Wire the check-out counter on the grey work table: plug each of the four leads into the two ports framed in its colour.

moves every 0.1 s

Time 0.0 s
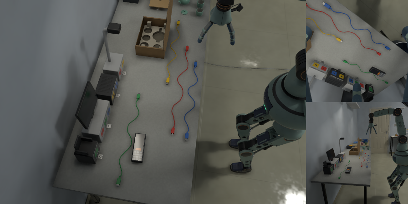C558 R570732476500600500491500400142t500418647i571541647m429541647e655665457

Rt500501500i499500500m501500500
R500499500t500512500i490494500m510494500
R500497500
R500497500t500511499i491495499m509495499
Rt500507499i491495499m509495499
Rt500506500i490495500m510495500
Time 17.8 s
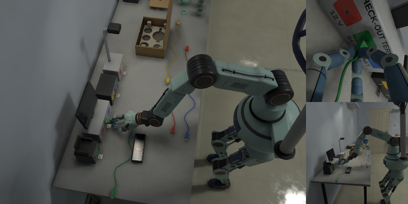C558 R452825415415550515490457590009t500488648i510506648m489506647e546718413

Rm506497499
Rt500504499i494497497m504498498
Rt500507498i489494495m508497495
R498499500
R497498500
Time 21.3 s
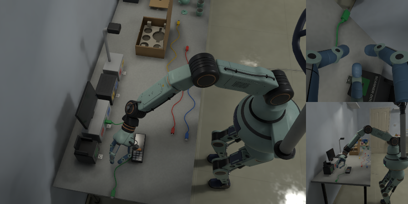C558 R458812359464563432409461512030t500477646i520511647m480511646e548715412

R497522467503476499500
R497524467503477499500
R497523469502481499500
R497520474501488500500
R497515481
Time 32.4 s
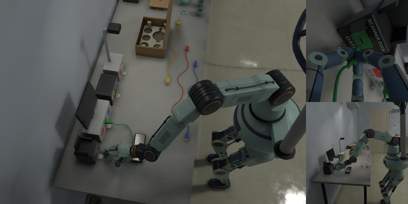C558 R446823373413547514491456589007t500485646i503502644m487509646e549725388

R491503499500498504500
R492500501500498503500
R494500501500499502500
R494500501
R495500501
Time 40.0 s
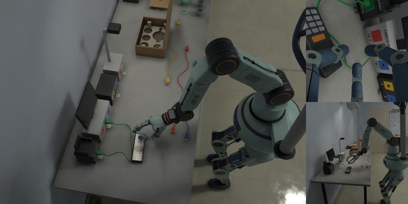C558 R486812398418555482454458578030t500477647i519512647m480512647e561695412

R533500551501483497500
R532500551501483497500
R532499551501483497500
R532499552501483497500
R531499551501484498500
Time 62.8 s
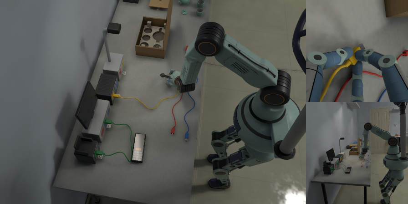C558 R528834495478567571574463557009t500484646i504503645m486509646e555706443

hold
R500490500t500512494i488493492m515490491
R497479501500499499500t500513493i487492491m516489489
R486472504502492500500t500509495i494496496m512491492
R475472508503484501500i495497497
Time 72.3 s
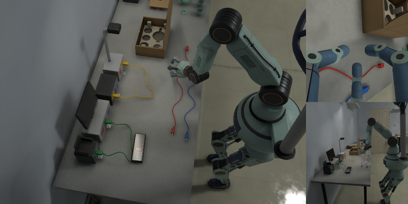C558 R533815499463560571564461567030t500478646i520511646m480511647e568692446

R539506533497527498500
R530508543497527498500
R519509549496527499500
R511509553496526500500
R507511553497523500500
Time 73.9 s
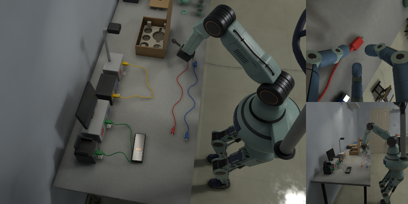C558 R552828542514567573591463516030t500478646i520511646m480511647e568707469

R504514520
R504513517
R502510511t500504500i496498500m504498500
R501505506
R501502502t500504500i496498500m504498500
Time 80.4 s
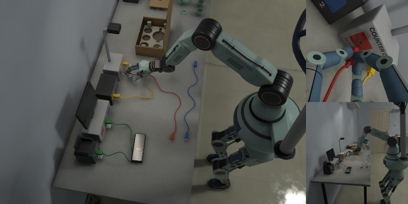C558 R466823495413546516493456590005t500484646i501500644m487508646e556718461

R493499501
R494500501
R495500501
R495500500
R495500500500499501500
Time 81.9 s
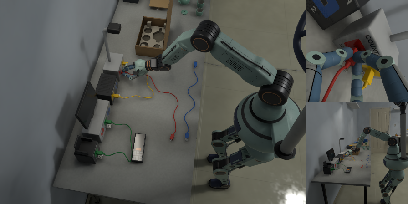C558 R461822495412546514491457590005t500484645i500500643m486507645e555721461

hold
hold
R496500501t499512494i498499499m513489491
R499500500t500504498i499500500m504496498
Rt500499500i501500500m499500500
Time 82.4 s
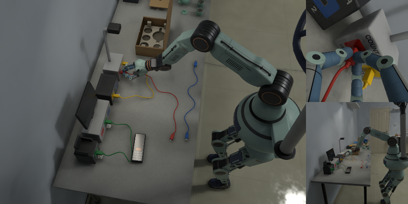C558 R461823495412546513491457590006t500484645i500500643m486508645e555721461

R499500500t500497500i503502500m497501500
R503501499500500499500
R508503499500501497500
R511504498501501497500t500499500
R511505498501501497500m501500500
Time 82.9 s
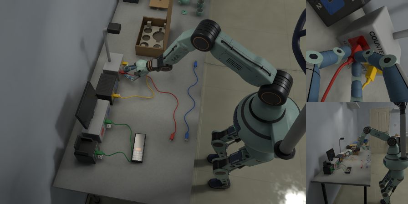C558 R463823495413548514490457590012t500481645i503502643m483509645e555719461

Rt500501500i504502501m501499500
R502501500t500503500
Rt500502500i506503501m501500500
Rt500500501i509505502m500501501
Rt500502501i500500502m502500501
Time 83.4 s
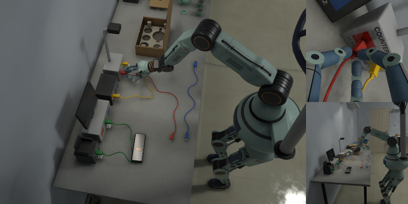C558 R465825495415550515490456589014t500482645i508505644m484508645e556718461

R499501499i500500502m503499501
Rt500504500
R499501499t500504500i496498500m504498500
Rt500504500i496498500m504498500
Rt500504500i496498500m504498500
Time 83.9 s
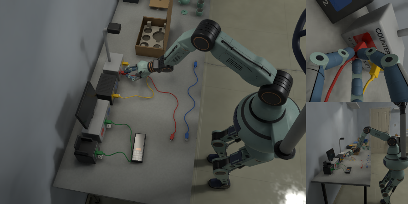C558 R465825494415550515490456589008t500487646i508504647m488507647e555719461

Rt500504500i496498500m502499500
Rt500505500i501500500m500500499
Rt500503499i496497498m505497498
Rt500506497i491495495m510495496
Rm509495496
R498499500
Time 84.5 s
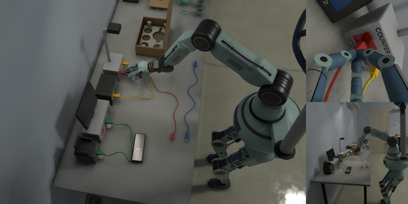C558 R465825494415550515490456589001t500491646i505502646m490505647e555719461

R496497500
R493497501
R490496501
R489497502
R488497502
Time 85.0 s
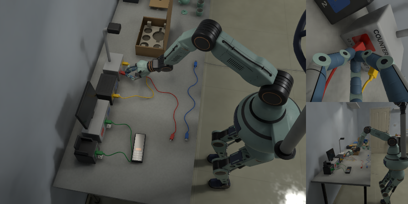C558 R465824494415551515490457590001t500488647i502502645m489503646e556718460

R488498503
R488499503
hold
hold
hold
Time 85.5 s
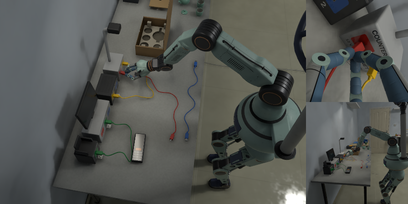C558 R464824494415551514489457590001t500487647i501501644m489503646e556718460

hold
R489499503
R489499504
R488499505
R487499504
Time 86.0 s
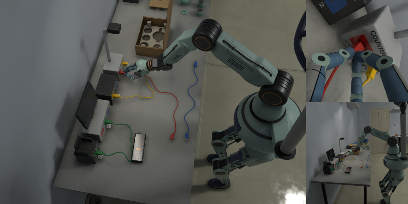C558 R464823495415551514489457590001t500487647i501501645m490505646e556718461

R486499504
R485500504
hold
hold
R490500503t500507497i498499499m507497497
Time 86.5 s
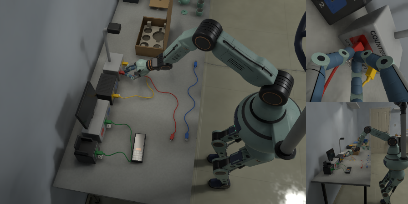C558 R464823495415552514489457590001t500487647i501501644m490505646e556718461

R494500503t500502498i505503500m501500498
R496500502t500496499i513507502m495504500
R499499501m495503500
R508495499t500490500i515508502m489507501
R518489495t500489501m492504501
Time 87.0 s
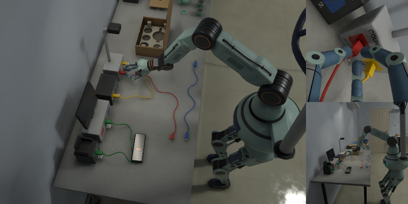C558 R465822495415550515490456589018t500482646i514508646m485509646e556717461

R528483487500497500500t500494501m495503501
R534479478500492499500t500499500
R537478470500486498500
R536478464499480497500
R534479460499477496500t500501500
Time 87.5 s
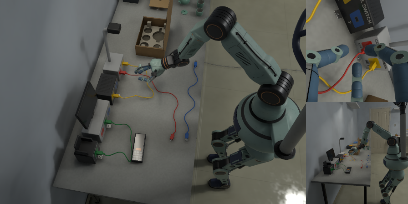C558 R484810480415553495468457585030t500477646i520511647m480511647e566701459

R532480459500477496500
R531482457501476496500
R532486456501476496500
R533492455501476496500
R533498455501476496500
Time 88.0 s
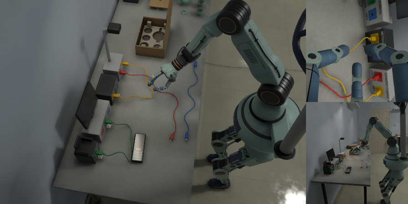C558 R502803455428559463434458562030t500477646i520511647m480511647e575689454

R532506456501476496500
R531513456501476496500
R531519457502476497500
R530522458502476497500
R529524457502476497500
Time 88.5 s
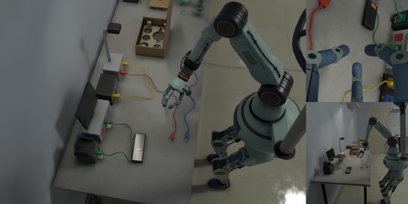C558 R518811433450563441413461531030t500477646i520511647m480511647e573690452

R527524459503478498500
R523525461503482498500
R518525463502486498500
R509521470501491499500
R501515481
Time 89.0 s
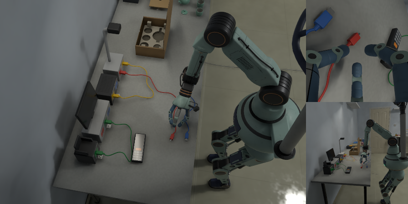C558 R529824412472567432407463501030t500477646i520511647m480511647e563697446

R499508491
hold
R500500500
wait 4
R500499499
hold
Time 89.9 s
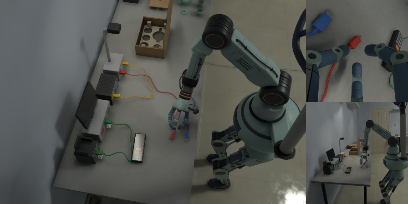C558 R529826410472567432407463502030t500477646i520511647m480511647e562698445

R500500500
hold
hold
R498505495
R496511489499500500500
R495515485
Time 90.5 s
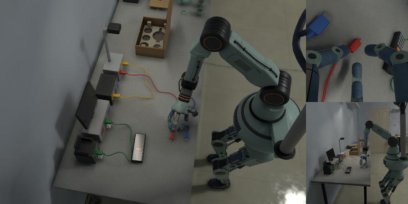C558 R528828408472567431407463502030t500477646i520511647m480511647e560701444

R494516484
R495513487
R496509491t500504500i496498500m505497499
R498505495
Rt500505500i496498500m505497500
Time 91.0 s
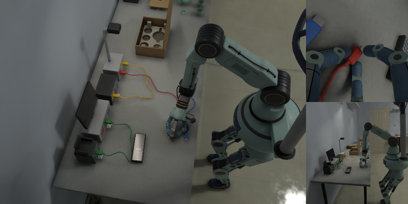C558 R526834402472567431407463502022t500481646i517510647m484509646e555706441

Rt500504500i496498500m504498500
R500500500t500504500i496498500m504498500
Rt500499500i496498500m500500499
Ri496497500
Ri496497500
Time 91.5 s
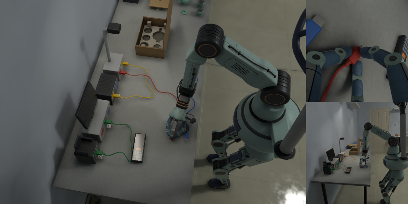C558 R526834402472567431407463502018t500482647i512507647m485510647e555706440

Ri495497500
Ri495498500m499500500
Ri495498500
Ri495497499
Rt500504499i496498498m504497499
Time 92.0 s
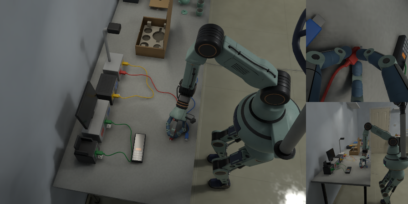C558 R526834402472567431407463502012t500482646i505503647m484509646e555706440

Ri496498497m505497498
Rt500504498i497498497m505497498
Rt500505498i495497496m506496497
Rt500506498m507495497
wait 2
Rm507495496
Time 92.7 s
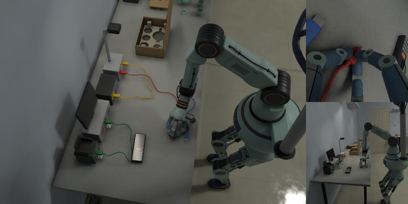C558 R526834402472567431407463502009t500484646i504502644m486509646e555706441

hold
hold
R500491500t500510495i492495495m512492493
R498479500500501500500t500513493i488493492m515490490
R490468499499506500500t500511494i491495495m514490492
R481463498498511501500t500509495i495497497m512491493
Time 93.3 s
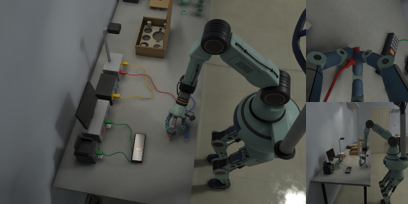C558 R522823402467566432408463508006t500485646i501501644m487509646e559699439

R474463497498517502500t500509496
R469467497497522502500
R464470496497525502500m511490493
R462475496497524503500t500510495i494497497m512490492
R458482496497525504500t500512494i493496496m514488491
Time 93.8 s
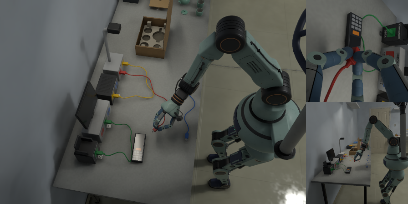C558 R505808401442562446418461543006t500484646i502501644m487509646e569687430

R455489496498525504500t500513493i491495494m516487489
R454499495498525504500t500514493m517487489
R454509495499525504500
R457518496499525504500
R458524496500525505500
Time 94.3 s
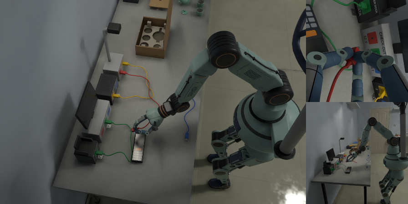C558 R478810399419555480453459578006t500485646i501501644m487509646e562693417

R459527497500525505500
R459527497500525504500t500514492m516486488
R460524498501522504500
R461520500502518503500
R467514502501512502500i492496495
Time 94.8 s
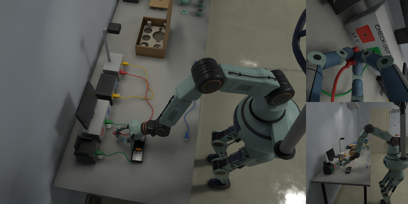C558 R456822399414549513489457589006t500485645i501501644m487509645e550713404

R476508503
R488504503
Rt500512494i495498497m514486490
R500500500t500510495i497499499m511488492
hold
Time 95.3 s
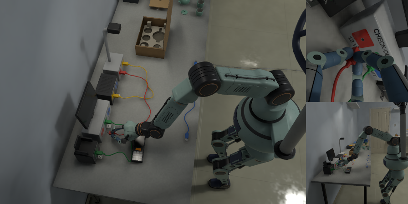C558 R452823400414549515491456589006t500484646i502501644m487509646e548717403

R499500500
R496500499501501501500
R493501499501502502500
R491501500501501502500
R491500501501501502500
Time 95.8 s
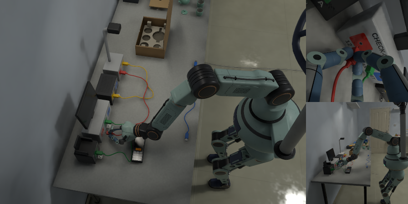C558 R449823400413546517493455589006t500484646i502501644m487509646e547720403

R493500502
R494500501m511487492
R495500501
R495500501500499500500
R495500501
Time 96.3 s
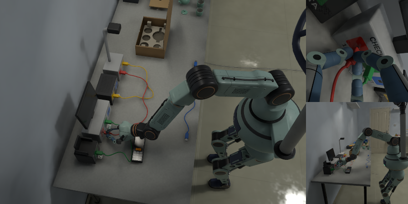C558 R446823400413546517494455589006t500484646i501501644m486508646e546722403

R495500501500499500500
R494500502500499500500t500513494m513486490
R494500502500499500500t500514493i495498497m515485488
R494500502500499500500t500516492i494497496m517485487
R493501502
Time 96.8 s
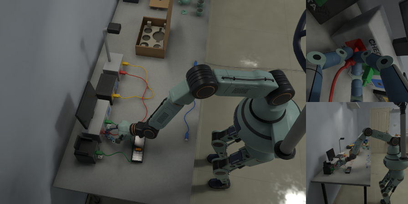C558 R445823401413546515491455589005t500484646i501500643m486507645e546722404

hold
Ri495498497
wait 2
R498501501
R500501501
R501501501
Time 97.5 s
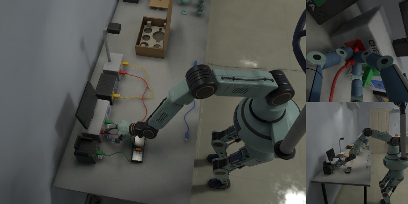C558 R444823401413546515492455589006t500484646i501501644m487508645e546722404

R502500500
Rt499511494i498499499m511488492
Rt499512494m512488491
Rm512488492
Rt499514493i497499499m513487490
Rt500511495m511490493
Rt500504499i499499500m504496498
Rt500499500i501500500m499500500
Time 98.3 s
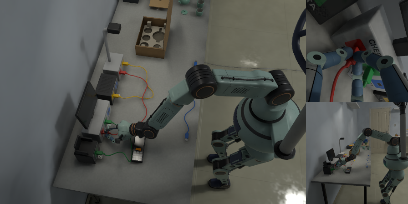C558 R444823401413546515492455589007t500484646i502501644m486508646e546722404

Rt500497500i503502500m497501500
Rt500497499
hold
R500500500
Rt500502500i508505501m501500500
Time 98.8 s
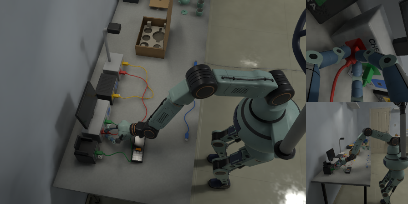C558 R445823401413546515492455589013t500480645i505503644m484510646e546722404

R501499500t500498501i514508502m498501501
R509495499t500497501m497502501
R520490498500499500500i509505502
R533484499500495499500i505503501
R542480501500490498500
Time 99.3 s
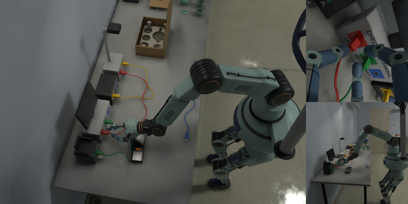C558 R455818400412547511487455588028t500478646i519511647m481511647e549714404

R547478505500483497500m499500500
R548479509500477496500
R548480511500475495500
R548481512500475495500
R549482511500474495500
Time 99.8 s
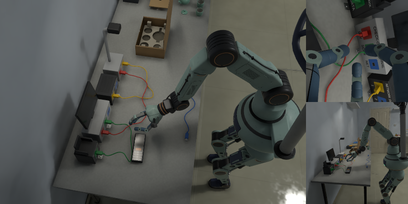C558 R481807404419553475449456574029t500478646i520512647m480511647e561694419

R551484512501473495500
R552490513502473496500
R552497513502474496500
R551504512502474496500
R551510512502473496500
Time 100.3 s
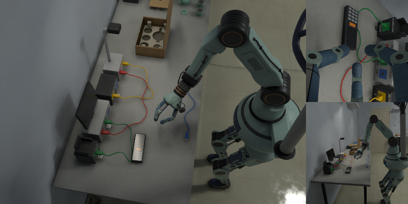C558 R507804409440559446420458544029t500478646i520512647m480511647e572685435

R548517512503474496500
R547521511503474497500
R547523511504473497500
R545524510504474497500
R543526506503478498500
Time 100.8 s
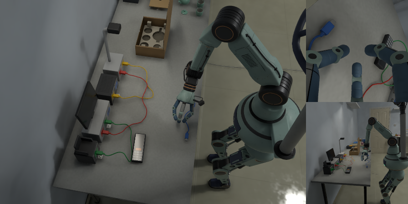C558 R536816414476565428408462496029t500478646i520512647m480511647e570690446

R538527501503482499500
R524524495502489499500
R510518490501496499500
R503510492
R500504497
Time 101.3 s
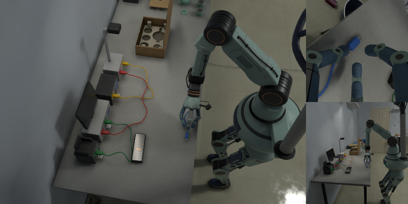C558 R546825412487567427409463483029t500478646i520512647m480511647e564697449

hold
hold
R499505495500499500500
R498511490
R498515487
R498516485
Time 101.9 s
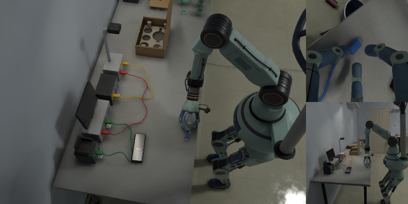C558 R545830408487567427409463482029t500478646i520512647m480511647e560701448

R498513487
R498509490t500505500i495497500m505498500
R499505495
R500502498t500505500m505497500
Rt500504501i495497500m505497500
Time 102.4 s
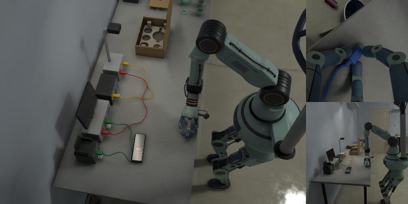C558 R544834403487567427409463482021t500482646i516509647m484510647e557705445

Rt500499500i495497500m500499500
Rt500499500i495497500
Ri495497500
Ri495497499
Ri495497499
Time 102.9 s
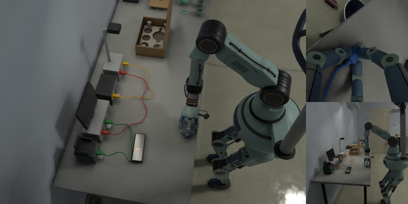C558 R544834403487567427409463482015t500483647i509505647m484510647e557705445

Ri495497499
Rt500502499i498499499m504497498
Rt500505498i495497497m508495496
Rt500509496i492495494m512493494
Rt500507497m509494495
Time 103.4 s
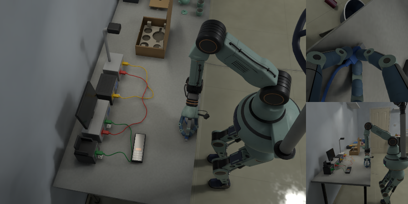C558 R544834403487567427409463482010t500484646i505503646m486509646e557705445

Ri494496496m507495496
R499499500t500508497i492495495m510493495
R499490500t500513494i487492491m516489491
R497479500t500514493i486492490m518488489
R489468503499505501500i488493492
